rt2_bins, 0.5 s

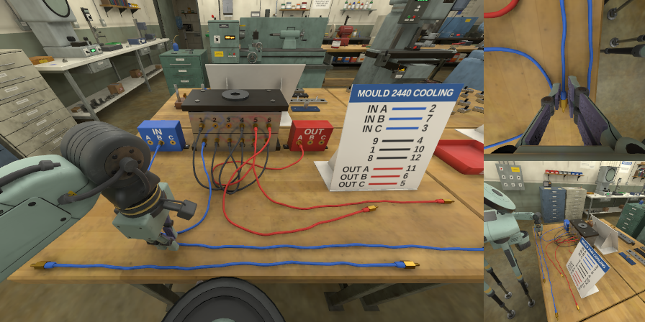R 430 99 35, 0 0 -100, -95 31 0, 12. Base. Head -14 41. Camera 237 -21 406, 73 -19 -66, -25 -97 0

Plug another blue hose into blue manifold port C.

0 128 128 114 129 128 126 195 128 128 128 128 128
